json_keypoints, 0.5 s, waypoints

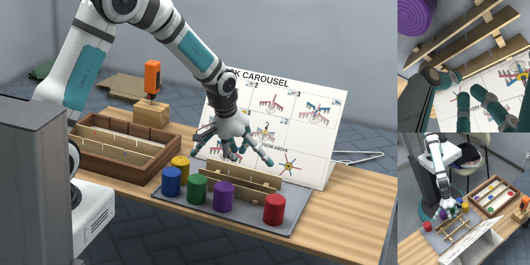R 562 -271 462, 31 -16 -94, 95 -2 32, 19, tips 0 -17 147, 112 -36 129, 10 14 146, -10 14 147, -112 -37 129. Camera -841 -644 1257, 84 29 -46, 35 -93 6
{"arm": {"points": [524.8, -251.7, 574.3, 543.5, -271.0, 455.8, 580.1, -271.8, 468.0], "thumb": [0.0, -17.4, 146.6], "index": [112.3, -36.3, 129.4], "middle": [10.3, 13.8, 146.5], "ring": [-10.5, 13.8, 146.7], "little": [-112.4, -36.6, 129.4]}}

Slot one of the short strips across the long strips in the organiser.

{"arm": {"points": [527.5, -265.1, 559.1, 543.0, -283.9, 440.0, 580.2, -284.9, 451.4], "thumb": [0.0, -18.1, 146.2], "index": [112.6, -36.3, 129.2], "middle": [10.8, 13.7, 146.8], "ring": [-10.9, 13.7, 147.1], "little": [-111.8, -36.0, 130.3]}}
